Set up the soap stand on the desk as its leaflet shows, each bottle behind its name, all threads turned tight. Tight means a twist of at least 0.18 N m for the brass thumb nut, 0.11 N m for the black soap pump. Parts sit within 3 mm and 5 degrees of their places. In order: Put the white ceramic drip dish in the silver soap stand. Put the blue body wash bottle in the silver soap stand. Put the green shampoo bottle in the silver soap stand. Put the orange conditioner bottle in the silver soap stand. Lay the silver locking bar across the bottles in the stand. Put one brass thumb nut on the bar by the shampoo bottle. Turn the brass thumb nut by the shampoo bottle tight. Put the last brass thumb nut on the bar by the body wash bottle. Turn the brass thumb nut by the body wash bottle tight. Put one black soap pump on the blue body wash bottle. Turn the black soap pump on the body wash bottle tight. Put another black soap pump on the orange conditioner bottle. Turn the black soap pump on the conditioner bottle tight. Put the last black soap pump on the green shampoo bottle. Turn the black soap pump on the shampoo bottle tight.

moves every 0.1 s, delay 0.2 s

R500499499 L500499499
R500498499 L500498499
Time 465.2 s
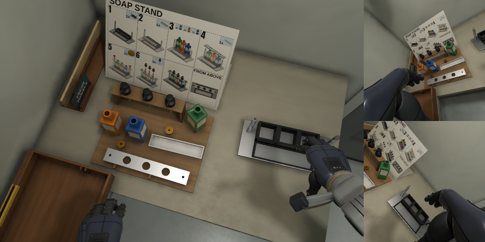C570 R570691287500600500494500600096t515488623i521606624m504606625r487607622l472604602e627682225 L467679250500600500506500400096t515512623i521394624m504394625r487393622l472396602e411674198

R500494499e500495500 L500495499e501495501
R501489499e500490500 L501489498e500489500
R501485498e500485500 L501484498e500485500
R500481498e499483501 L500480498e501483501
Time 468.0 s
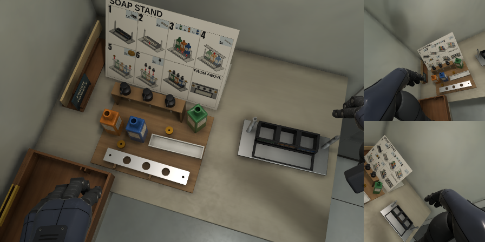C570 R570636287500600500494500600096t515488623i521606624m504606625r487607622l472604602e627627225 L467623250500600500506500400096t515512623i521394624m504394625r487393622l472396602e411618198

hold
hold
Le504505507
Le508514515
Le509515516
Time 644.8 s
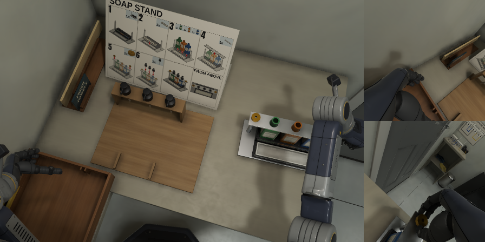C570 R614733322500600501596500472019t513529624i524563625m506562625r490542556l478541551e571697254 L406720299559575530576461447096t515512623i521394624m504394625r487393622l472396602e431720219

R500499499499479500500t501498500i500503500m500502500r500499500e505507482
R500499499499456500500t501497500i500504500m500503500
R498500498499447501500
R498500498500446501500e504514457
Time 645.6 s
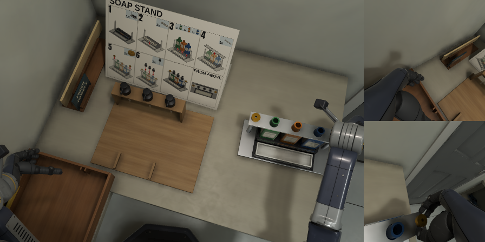C570 R614733322500600499571501571027t514526624i524568625m506567625r490541558l478540553e574704232 L406719299559575530576461447096t515512623i521394624m504394625r487393622l472396602e431720219

R500500499500451501500r500500504
R500500499500451501500r500499503l501500502
R500499499500450501500r500500502
R499498500500448501500r500500502l501500502
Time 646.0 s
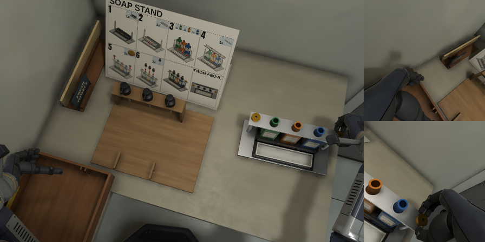C570 R614733322501600499502501600028t514525624i524568625m506568625r490540564l478539557e582697229 L406719299559575530576461447096t515512623i521394624m504394625r487393622l472396602e431720219

R499498500501460501500t501504500i500495500m500495500l500500502
R498498500502481501500
Rt501504500i500495500m500495500
R499498499500500500500t500499500i499499500m501500500
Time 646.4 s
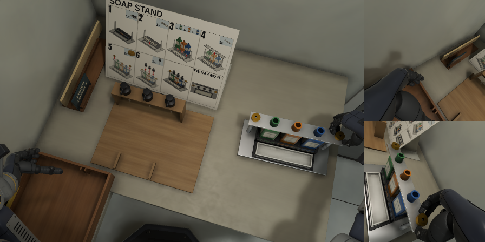C570 R614733323500600500449500586022t515528624i524565626m506565625r490540566l479539559e587687239 L407719299559575530576461447096t515512623i521394624m504394625r487393622l472396602e431720219

R499498499t501504499i499497499m500498499l500500499
Rt501509498i499495498m500496498r500500497l501500497
Rt501512497i499493498m500494498
R499499499500512500500r500500497l501501497
R499499499500533500500t501512497i499493498r500500497l501500498e492521474
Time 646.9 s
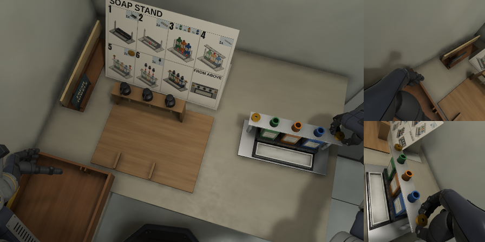C570 R614733323500600500449500586020t515529624i524564625m506564625r490540564l479539558e587687239 L406719299559575530576461447096t515512623i521394624m504394625r487393622l472396602e431720219

R499498498500547500500l500500498
R499499499500550500500r500500497l500500498
R499499499500550500500m499494498l500500498
R499499499500550499500t503511497r500501497l500501498
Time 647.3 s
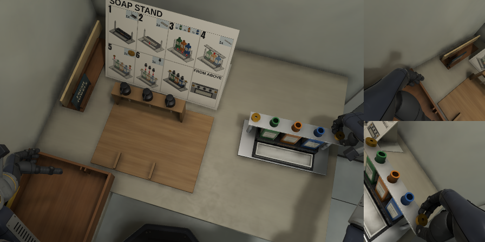C570 R614733322500600499498501600019t514530624i524564625m507564625r490540561l479539555e582697229 L406719299559575530576461447096t515512623i521394624m504394625r487393622l472396602e431720219

R499499500500550499500
R499499500500551500500
R499499500500552500500r499501498l500501499e493499527
R499499500500553499500
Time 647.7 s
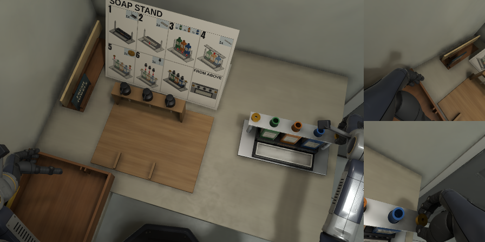C570 R614733322500600500568500573019t514530624i524564625m506563625r490541558l479540552e574704232 L406719299559575530576461447096t515512623i521394624m504394625r487393622l472396602e431720219

R500499499499545499500t501507498i499496499m500497499r500500499
R499498499499524500500t500501500i500499500m500499500r501499501l500499501
R499498499499500500500t500499500i500502500m500501500
R500499499499476500500t501498500i500503500m500503500r500500501e504503482
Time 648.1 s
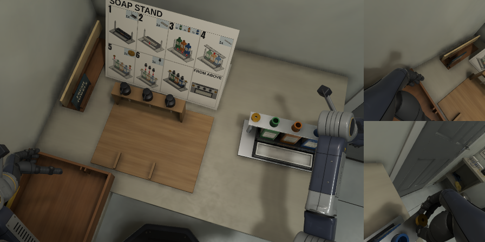C570 R614733323500600500599500513019t514529624i524564625m506563625r490541557l478541552e573701244 L406720299559575530576461447096t515512623i521394624m504394625r487393622l472396602e431720219

R499499499500461500500t501497500i500504500m500504500
R499499498500456500500
R499500499500455500500e508500475
R499500499500455501500m500502500r500500502l501500502
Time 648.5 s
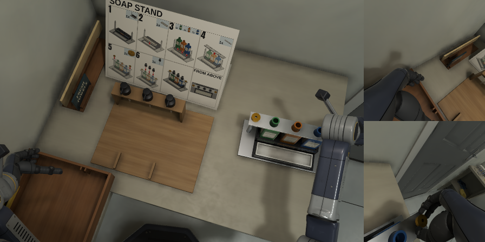C570 R614733323500600500586500550026t514526624i524567625m506566625r491541558l478540553e574703234 L406719298559575530576461447096t515512623i521394624m504394625r487393622l472396602e431720219

R500500499500455501500r500499504l501498503
R500499499500455501500t501500500m501501500l501499505
R500499499501462500500t501505500i499495500m501495500r500500506l500499505
R499498499501480500500l500500504
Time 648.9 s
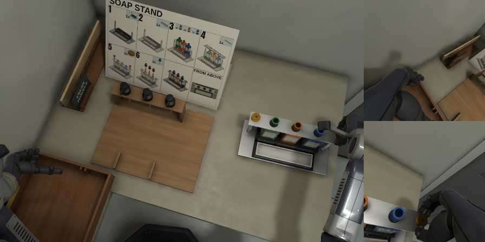C570 R614733322500600499535501594028t514525624i524568625m506568625r491540561l479539555e580699228 L406719299559575530576461447096t515512623i521394624m504394625r487393622l472396602e431720219

Ri500494500m500494500
R499499499500499501500t500502499i500499499m500499499
Rt501506498i499498498m500498498r499500499l500501498
Rt501511497i499496498m500497498r499500497l501500497
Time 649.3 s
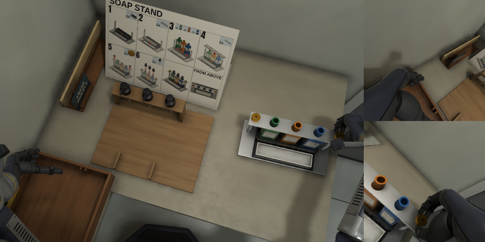C570 R614733322501600500509500600021t515528625i524564626m506563626r491540566l479539560e582698228 L407719299559575530576461447096t515512623i521394624m504394625r487393622l472396602e431720219

Ri499495499r500500497l501500497
R499498500500508500500t502514496i499493498m499494498r500500497l501500497
R498499500500527500500t503520493i499490497m499491496r500500497
R498499499500542499500t503522493i499489497r500500497l500500498e487513499
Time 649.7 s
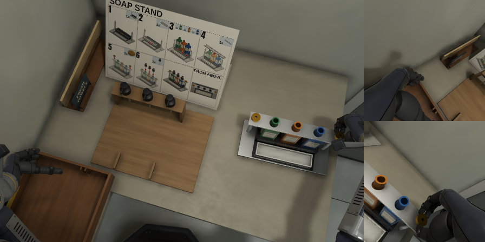C570 R614733322500600499510501599020t515529624i524564625m507563625r490540563l479539557e581698228 L406719299559575530576461447096t515512623i521394624m504394625r487393622l472396602e431720219

R498498500500548499500m500491497r500500497l500500498
R499499500500550500500i498489497l500501498
R499499500500551500500t505522493r500501497l500501498
R499499500500549499500t507522493m499490496l500501498e495496531
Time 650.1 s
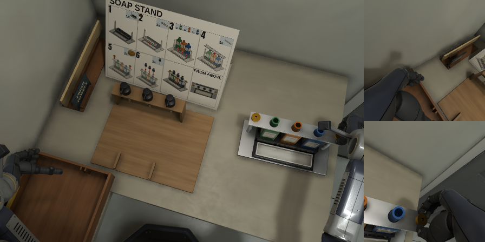C570 R614733322499600499566501575018t512530624i524563625m506563625r490540559l479539554e575703231 L406719299559575530576461447096t515512623i521394624m504394625r487393622l472396602e431720219

R499498500500540499500
R500498499500532499500
R500499499500529499500t511523492m500488495r500501499l500501499
R500499498499528500500
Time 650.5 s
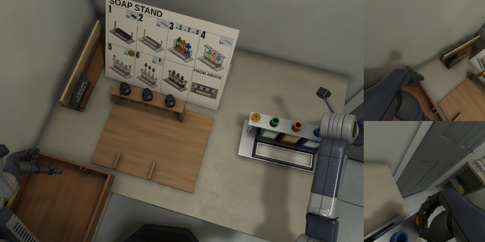C570 R613733323499600500598500519018t511530624i524561625m506564625r490541557l478541552e573701243 L406720299559575530576461447096t515512623i521394624m504394625r487393622l472396602e431720219

R500498498499527500500
R500498498500524500500r499502499e499487522
R499498497500514500500
hold
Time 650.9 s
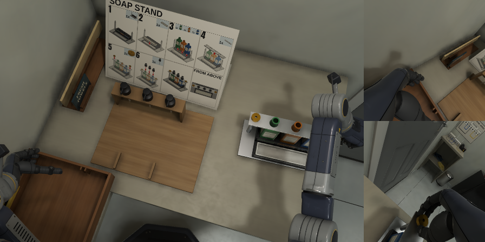C570 R614733323500600500598500478017t511531623i525560625m507564625r490542556l478541551e572697254 L406719299559575530576461448096t515512623i521394624m504394625r487393622l472396602e431720219

Rt511522492m499487494
hold
R499498498500500500500
Rt512522492i497492497
hold
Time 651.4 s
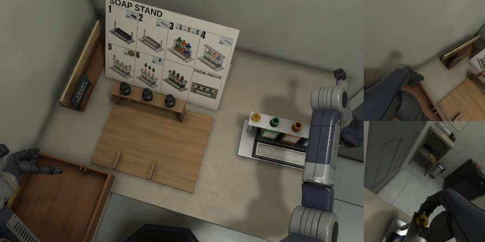C570 R614733323500600500596500471017t511531623i525561625m507564625r490543556l478542551e572696255 L406719299559575530576461447096t515512623i521394624m504394625r487393622l472396602e431720219

hold
R500499497500501500500t510517495i498494498m499490496
R500499497500499500500t503506499i499498499m500496499
R500499496500485500500t500499500i500501500m500501500
R500499497500471500500t500498500i500502500m500502500
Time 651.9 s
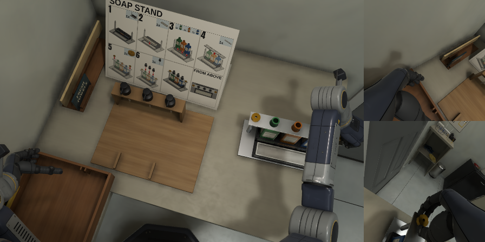C570 R614733323500600500596500471017t512530624i525561625m506564625r490543556l478542551e572696254 L406719299559575530576461447096t515512623i521394624m504394625r487393622l472396602e431720219

R500499497500465500500t499498500i500503500m500504500
R499499498500465500500t502505499i499500500m500498499r500497510l501498509
R499499499500478500500t503515497i498494499m500492498r500497508l501498507e504505482
R499500500t504524493i498489497m499488496r500499503l501499503
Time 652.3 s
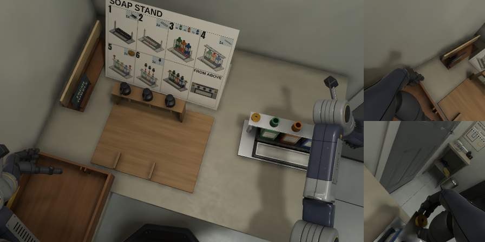C570 R614733322500600500599500512024t513526624i525564625m506567625r490543556l478541551e573702242 L406719298559575530576461447096t515512623i521394624m504394625r487393622l472396602e431720219

R499500500500498500500t504525491i498488496m499490496r500500497l500500498
Ri498488496
Rt504524492m500492497r500501497l501501498
R500499500501502500500r500501497l501501498
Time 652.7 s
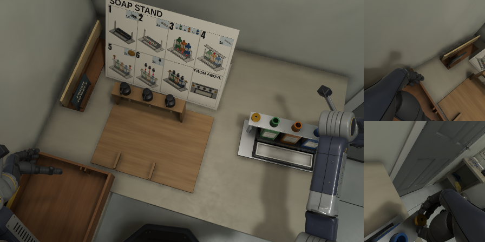C570 R614733322500600499597500525017t513530624i524563625m506562624r490541561l479540556e574702240 L406719299559575530576461447096t515512623i521394624m504394625r487393622l472396602e431720219

R499499501500510500500l501501498
R499499501500519500500r500501498l500500498
R499499500500523500500
R499499500500524499500t508523492r500501498l500501498
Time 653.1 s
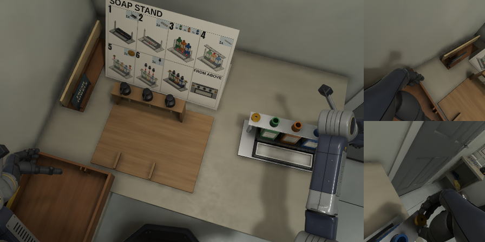C570 R614733322500600499599500514017t511530624i524563625m506562624r490541558l479541553e573701244 L406719298559575530576461447096t515512623i521394624m504394625r487393622l472396602e431720219

R500499500500525499500
R500499499500523500500t511523492m500491496r500501499l500501499
R500499498500514500500
R500499498500505500500t512523493m500489496
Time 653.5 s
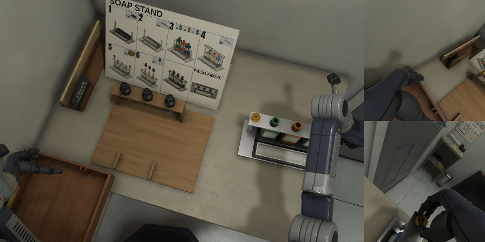C570 R614733323500600500598500478016t508531623i525561625m506563625r490542556l478542551e572697254 L406720299559575530576461447096t515512623i521394624m504394625r487393622l472396602e431720219

hold
Rt513523492m499489495
Rt510517495i498492498m499491497
Rt503506499i499497499m500497499
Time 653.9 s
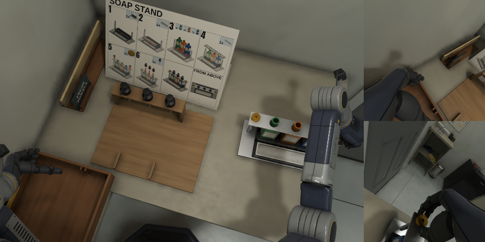C570 R614733323500600500596500471016t508531623i525561625m507563625r490543556l478542551e571696255 L406719299559575530576461447096t515512623i521394624m504394625r487393622l472396602e431720219

Rt500499500i500501500m501501500
Rt500498500i500502500m500502500
R499500498500498500500t500497500i500503500m500503500
R499500499500482500500t500497500i500504500m500505500e505506483
R500499499500465500500t504496500i499505500m500503500r500498504l500498504
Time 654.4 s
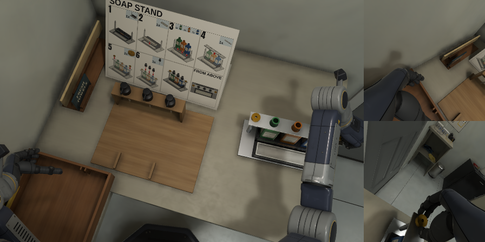C570 R614733322500600500596500471021t508528624i525563625m507565625r490543556l478542551e571697254 L406719299559575530576461447096t515512623i521394624m504394625r487393622l472396602e431720219

R499499498500458501500t505498500i499503500r500499504l500499503
R499499499500456501500t505499500r500498507l501498506
R499499499501456500500e504508467
R499499500501457500500t502500500r500500503l500500503
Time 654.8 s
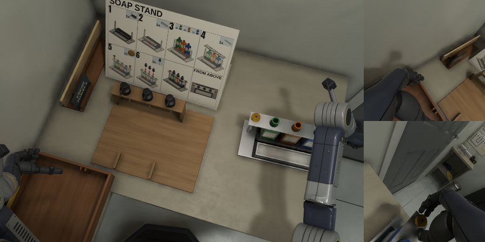C570 R614733322499600499598501522029t512525624i524568625m507569625r490541560l478540554e573702240 L406719299559575530576461447096t515512623i521394624m504394625r487393622l472396602e431720219

R499499500501457500500i499501500r500500502l500500502
R499499499501460500500r500500502l500500502e509495482
R499493499501475500500
R499484499r500500501
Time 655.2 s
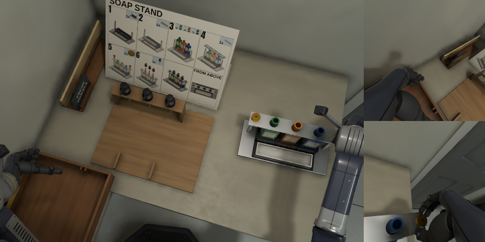C570 R614733322500600499563500577029t514525624i524569625m507569625r490541564l478539558e576702229 L406719299559575530576461447096t515512623i521394624m504394625r487393622l472396602e431720219

R497471500
R492461501500499500500t501495500i500505500m500506500
R479460504500496500500t501494500i500506500
R465466507500494500500e508490510
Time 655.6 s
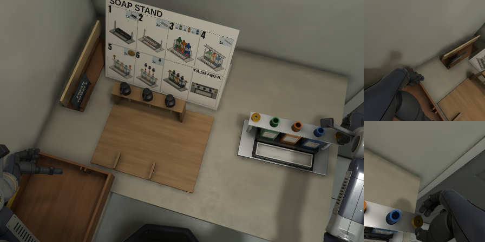C570 R613723323500600500551500586029t514525624i523569625m507569625r490540566l478539559e580699230 L406719299559575530576461447096t515512623i521394624m504394625r487393622l472396602e431720219

R455481510499492500500e503495510
R449494511499491501500e496502511
R447501512500491501500e492505511
R447504512500491500500e491505511
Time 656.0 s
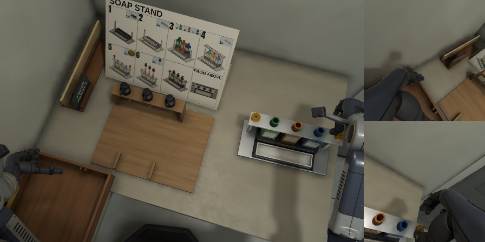C570 R597712326501600500542500591041t515519624i523575625m507574625r490540566l478539559e581697234 L406719299559575530576461447096t515512623i521394624m504394625r487393622l472396602e431720219

R447505511500490500500e491505513
R447504511500490500500e491504514
R447504512500491500500e492502516
R447504512500491501500e491501518
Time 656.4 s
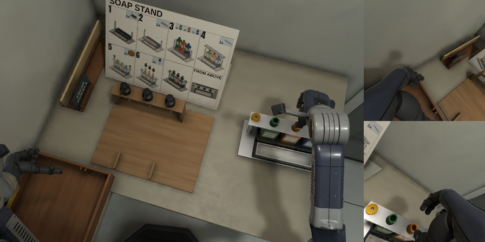C570 R573714332500600499529500596041t515519624i523575625m507574625r490540566l478539559e577699240 L406720299559575530576461447096t515512623i521394624m504394625r487393622l472396602e431720219

R448504511500491501500e490501519
R448504511500491500500e490499520
R447505511501490500500e489498521
R447504512501490500500e488497523
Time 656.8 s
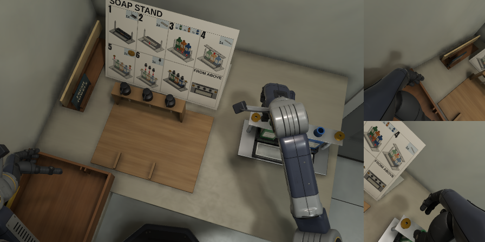C570 R550716338500600499515501599041t515519624i523575625m507574625r490540566l478539559e573699248 L406719299559575530576461447096t515512623i521394624m504394625r487393622l472396602e431720219

R448504512500491500500e487495525
R448504511500491501500e485494525
R448504511500491501500e483494524
R448504511501490500500e481493525
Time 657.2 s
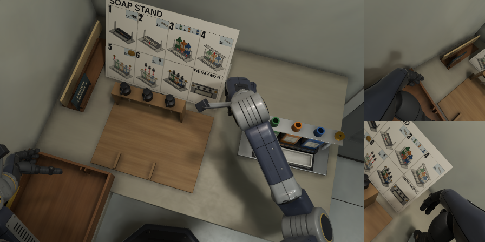C570 R527719343501600499500501600041t515519624i523575625m507574625r490540566l478539559e567697259 L406719299559575530576461447096t515512623i521394624m504394625r487393622l472396602e431720219

R448505511501490500500e479492525
R449505511500491501500e477492524
R453508510500492501500e477493521
R459511508501493500500
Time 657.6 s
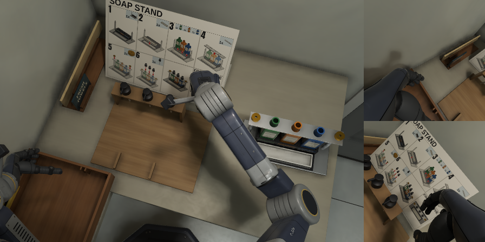C570 R503721349500600499485501599041t515519624i523575625m507574625r490540566l478539559e557693270 L406719299559575530576461447096t515512623i521394624m504394625r487393622l472396602e431720219

R474512505501495500500
R489511502
R498507500
hold
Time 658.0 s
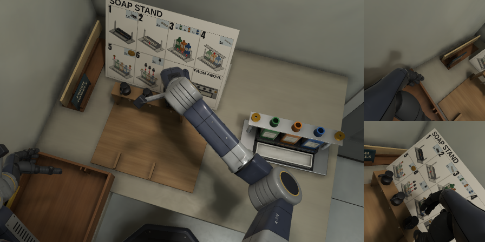C570 R488726352501600499476501597041t515519624i523575625m507575625r490540566l478539559e550693275 L406720299559575530576461447096t515512623i521394624m504394625r487393622l472396602e431720219

hold
R500499499
hold
hold
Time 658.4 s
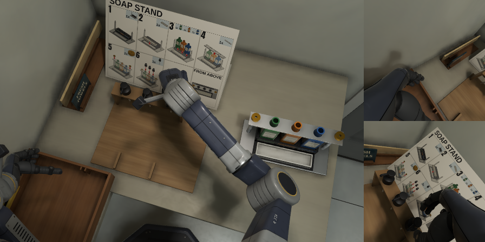C570 R488727353500600499476501597041t515519624i523575625m507575625r490540566l478539559e550693274 L406720299559575530576461447096t515512623i521394624m504394625r487393622l472396602e431720219

R501500499
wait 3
R501505499
R501512499501499500500
R501519499
R501524499
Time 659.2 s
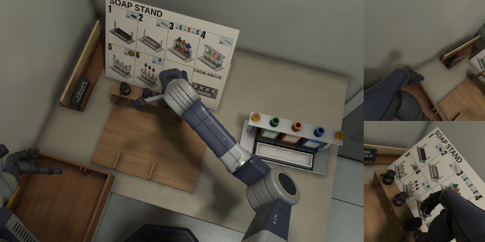C570 R488729353500600500476500597041t515519624i523575625m507575625r490540566l478539559e550694273 L406720299559575530576461447096t515512623i521394624m504394625r487393622l472396602e431720219

R500521499
R500515498t500504500i500497500m500496500
R500506499t500511500i500489500m500489500
Rt500503500i500499500m500499500
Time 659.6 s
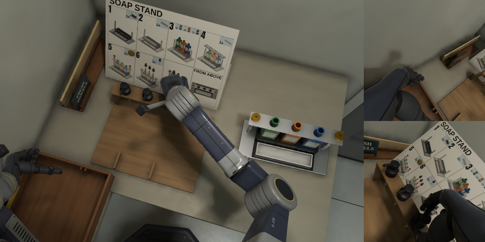C570 R488738353500600500476500597041t515519624i523575625m507574625r490540566l478539559e549698271 L406720299559575530576461447096t515512623i521394624m504394625r487393622l472396602e431720219

R500499499i500499500m500498500
Rt500501500i500499500m500498500
Rt500508499i500494499m499494499r500500499l501500498
Rt501513498i499492499m499493498r500500497l501500497
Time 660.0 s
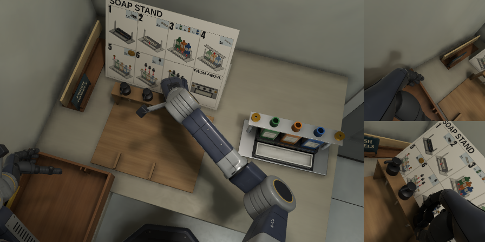C570 R488740353500600500476500597032t515523624i523571625m507569625r490540566l478539559e549698271 L406720299559575530576461447096t515512623i521394624m504394625r487393622l472396602e431720219

Rt501513497m500493498
Rt501513497i499493499m500493498r500500497l501500497
Ri500492498m500492498r500500497
R500493499l500500498
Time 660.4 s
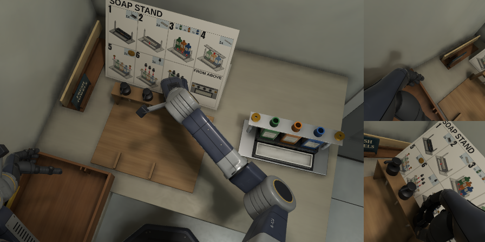C570 R488740353500600500476500597026t515526624i523568625m506567625r490540563l479539557e549698270 L406720299559575530576461447096t515512623i521394624m504394625r487393622l472396602e431720219

R500485499r500500497l500500498e503493506
R501471499e505488510
R501459499m500493497r500501497l500501498e504485512
R502451499e503482514
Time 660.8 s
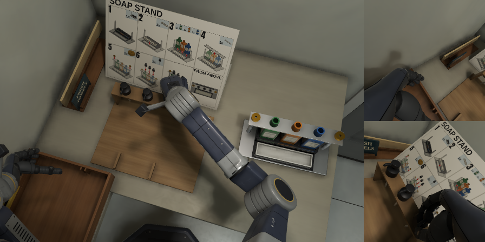C570 R488735353500600500476500597026t515526624i524567625m506566626r491540559l479539554e551695273 L406720299559575530576461447096t515512623i521394624m504394625r487393622l472396602e431720219

R504448498e504479514
R514451495t501514497r499501499l500501499e510481509
R527457493
R539470490
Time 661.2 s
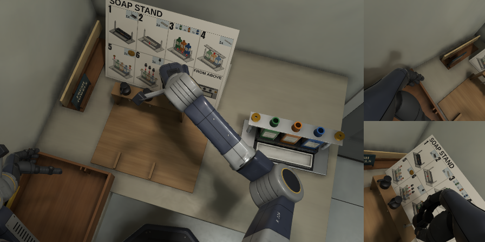C570 R490713352500600501476499597026t515526624i524567625m507566625r491541557l479540552e554687277 L406719299559575530576461447096t515512623i521394624m504394625r487393622l472396602e431720219

R548484488r500501499l500501499
R552493487499499500500
R552496486e528505475
R552497486e526504474
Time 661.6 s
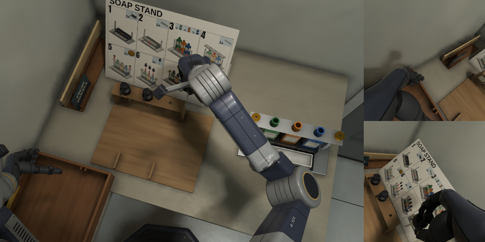C570 R508702348500600501475499597026t515526624i524567625m507566625r490542556l478542551e564688271 L406720299559575530576461447096t515512623i521394624m504394625r487393622l472396602e431720219

R552498487500499500500e522505474
R552498487e519505474
R551498487e517503475
R551497487500499500500
